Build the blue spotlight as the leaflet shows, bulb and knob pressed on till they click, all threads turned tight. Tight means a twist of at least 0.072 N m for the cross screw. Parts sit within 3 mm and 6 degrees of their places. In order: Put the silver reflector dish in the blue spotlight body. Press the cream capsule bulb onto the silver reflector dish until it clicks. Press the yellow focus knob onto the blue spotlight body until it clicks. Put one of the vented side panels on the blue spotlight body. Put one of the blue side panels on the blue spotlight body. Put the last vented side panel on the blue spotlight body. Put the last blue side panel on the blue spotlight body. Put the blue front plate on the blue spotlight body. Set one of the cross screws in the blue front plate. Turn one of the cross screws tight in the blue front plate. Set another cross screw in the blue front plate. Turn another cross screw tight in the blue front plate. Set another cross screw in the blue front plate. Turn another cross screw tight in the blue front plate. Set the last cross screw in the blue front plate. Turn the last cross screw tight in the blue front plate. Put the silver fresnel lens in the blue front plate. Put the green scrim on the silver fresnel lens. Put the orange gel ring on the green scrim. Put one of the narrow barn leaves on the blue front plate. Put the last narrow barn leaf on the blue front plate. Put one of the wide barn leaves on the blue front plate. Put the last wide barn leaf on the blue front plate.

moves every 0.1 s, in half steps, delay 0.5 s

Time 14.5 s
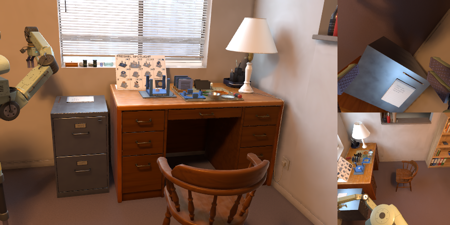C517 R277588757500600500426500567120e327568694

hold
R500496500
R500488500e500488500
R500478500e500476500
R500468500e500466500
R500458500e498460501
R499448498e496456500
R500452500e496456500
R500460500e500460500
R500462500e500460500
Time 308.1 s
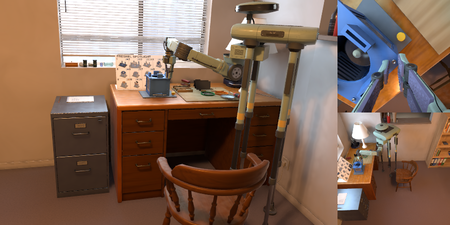C517 R505596797500600500586500448016e526541709

R503504505500386500500e497504504
R501504506500384500500e496506504
R501506506500404500500
R501506502500448500500
R500506500500484500492
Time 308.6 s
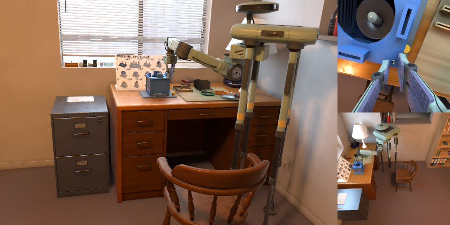C517 R507596797500600500580500560016e526541709

R498506501499498498492
R498506501499500498492
R500504500500500500489
hold
R500504500500502500500
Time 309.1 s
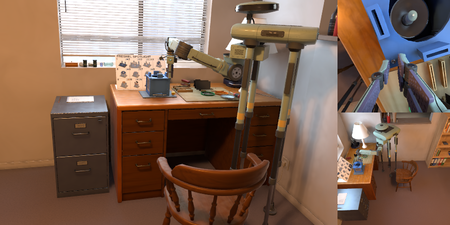C517 R508596798499600500505500600016e526539710

R500504500500520500500
R499504498500564500500
R498504496500600500500
R496504496500614500500
R496504496499618498500
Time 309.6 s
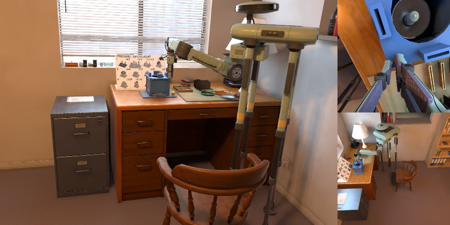C517 R508596798500600500503500600008e526539710

R495504498500616500500
R495504498500616500500
R493504499500616500500
R494504501500618500500e497508504
R493504504500620500500
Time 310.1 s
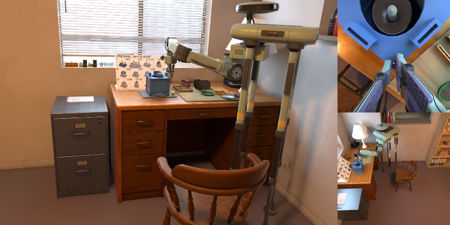C517 R508596797500600500562500579008e525544709

R493504504500618500500
R494504505500616500500e500496504
R495504507500618500500e502488504
R496504506500614500500e496506506
R496504506500610500500
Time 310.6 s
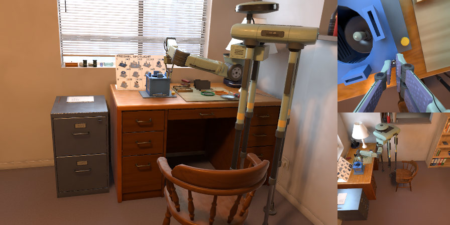C517 R506596797500600500598500483008e523550709

R499504507500592500500e501496502
R501504506500568500500e504484500
R500504504500550500500
R499504503500534500500
R501504502500522500500
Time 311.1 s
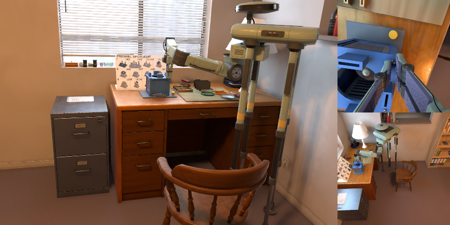C517 R505596798500600500531500405008e522551711

R501504502500514500500
R501504502500508500500
hold
hold
R500500500500500500500
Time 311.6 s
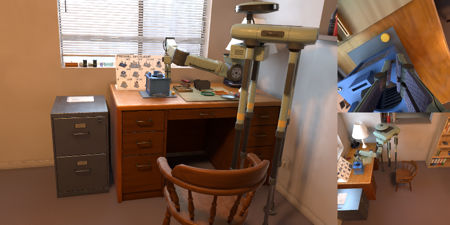C517 R505596799500600500476500403008e522550712

hold
hold
hold
R500500500500500500511
hold
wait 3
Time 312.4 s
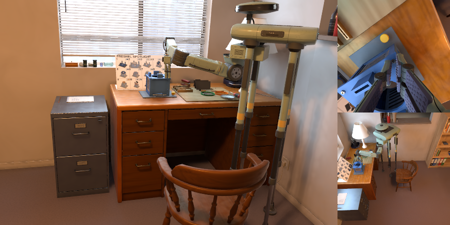C517 R505596799500600500468500405008e522551712

hold
R501500502500502500500
R501494502
R505476502
R515464503
R545476509500502500500
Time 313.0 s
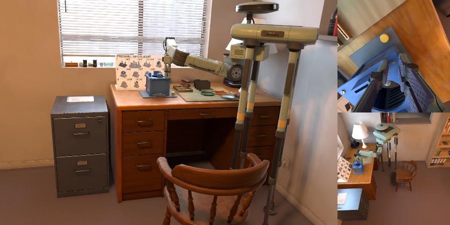C517 R505596799500600500469500405019e522551711

R573496517500502500540
R593516520500502500540
R601526518500502500540
R604532515499502498540
R607532515501502497540
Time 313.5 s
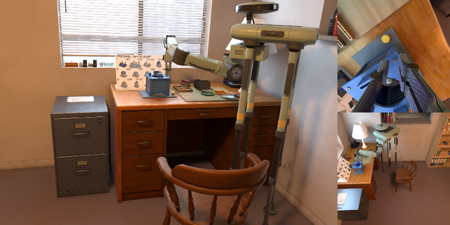C517 R506592799500600500468500405019e523548712

R608532515501502497540
R607532513502504499540
R607532511500504500540
R607532508499504498540
R606532507501504497540
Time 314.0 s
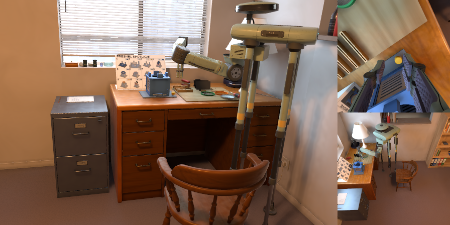C517 R531596804499600500466499406040e522547715

R606532507501502497536
R605532503499502498500
R608534501499504498500
R607532499
R608532497502504499500
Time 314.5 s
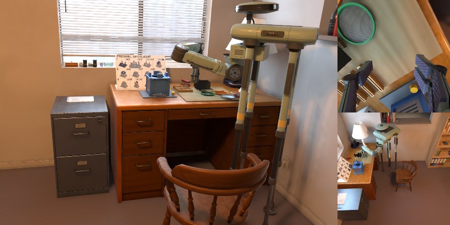C517 R560604807499600500463499407085e521546726

R608532497
R606532496501502497500
R599532492499502498500
R589532493e539530599
R561536496501502497500e525548572
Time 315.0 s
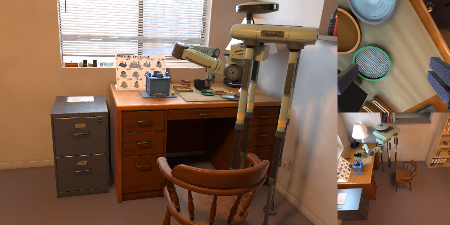C517 R589613808499600499460499408120e523544748

R532540497
R511524499
R502508499
hold
hold
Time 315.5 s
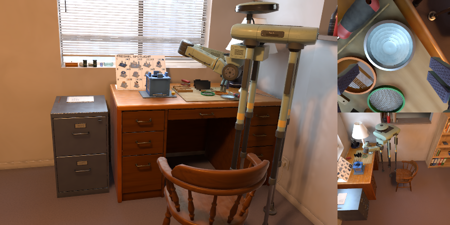C517 R617622807499600500459499409120e534544777

R500512500
R500526500
R502530499
R500524500
R500514500
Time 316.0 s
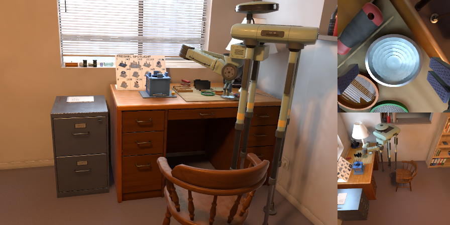C517 R621628806500600500458500409120e536549782

hold
hold
R500498500500500500482
hold
hold
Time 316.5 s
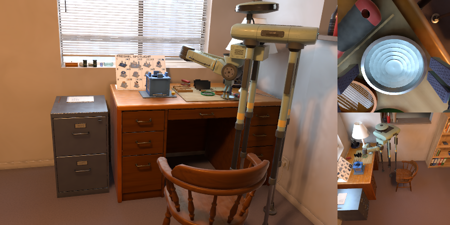C517 R621634806500600500458500409120e536552784

hold
hold
hold
hold
hold
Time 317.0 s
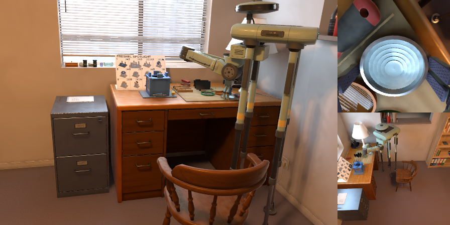C517 R621634806500600500458500409117e536552784

R500494500
R496484502
R483474502
R466468504
R440464506
R417460509
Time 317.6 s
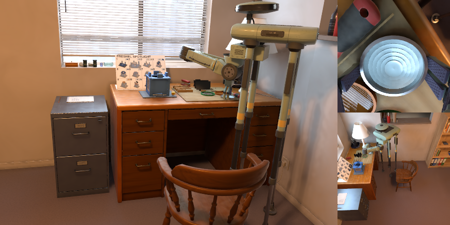C517 R621634806500600500458500409112e536552784

R403458509
R397458510499502503500
R397458510
R399458509
R396456508500502500500
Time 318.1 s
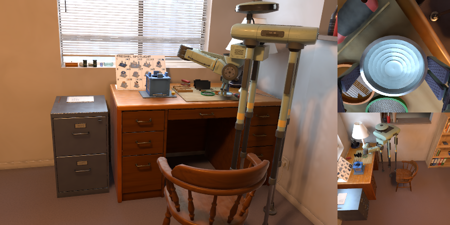C517 R614627807500600500458500409112e531549774

R396456508
R395456506
R395458506499502503500
R397458505
R399458504
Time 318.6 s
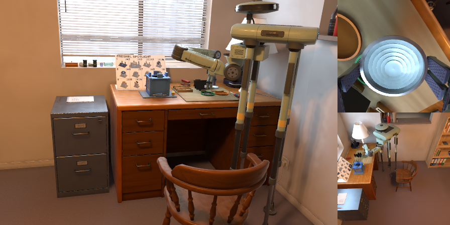C517 R586615809500600500457500410112e521547746

R397456505501502502500
R397458505
R399458504
R396456503499502503500
R398456502
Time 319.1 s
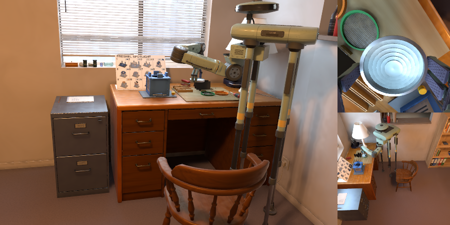C517 R558603810501600500455500411112e520548728

R396456503
R398458502501502502500
R397458501
R394462500
R397472501499500503500
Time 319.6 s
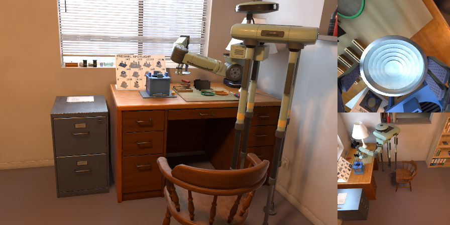C517 R529591811501600500453500412112e521548722

R411508501
R431544501
R461560502
R486552503
R499532503
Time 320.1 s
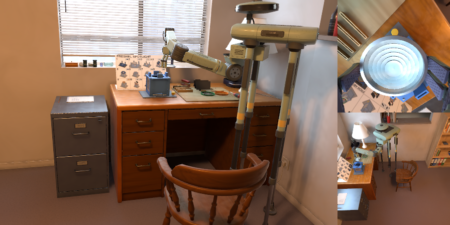C517 R504581810501600500452501412112e521545726

hold
hold
hold
R500502500
R500506500
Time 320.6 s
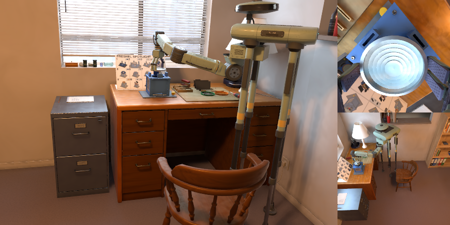C517 R485589810500600500452500412112e520550729

R500510500
R500510500
R500510500
R500510500
R500512500
R500510500
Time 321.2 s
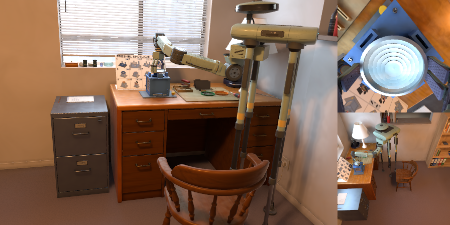C517 R485591810500600500452500412112e520551729

R500510500
R500510500
R500510500
R500510500
R500510500
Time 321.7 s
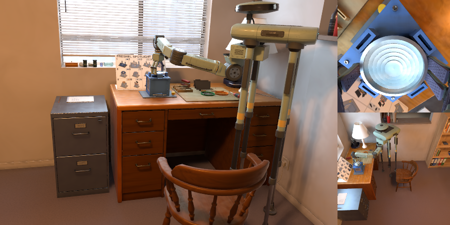C517 R485594810500600500452500412112e519552729

R500510500
R500510500
R500512500
R500508500
R500500500
